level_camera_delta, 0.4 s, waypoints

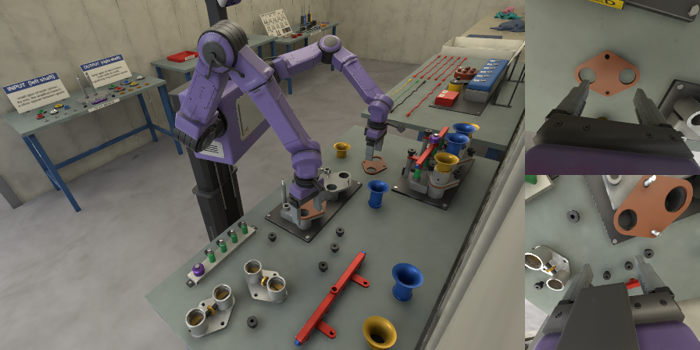R 74 641 664, 0 100 0, 80 0 61, 78. L 404 709 1069, -1 100 0, -65 0 -76, 80. Base. Camera 781, -6 59 81, 100 10 0

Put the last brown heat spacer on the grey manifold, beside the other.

R496498482500504501500 L513515506500482500500 B500500501
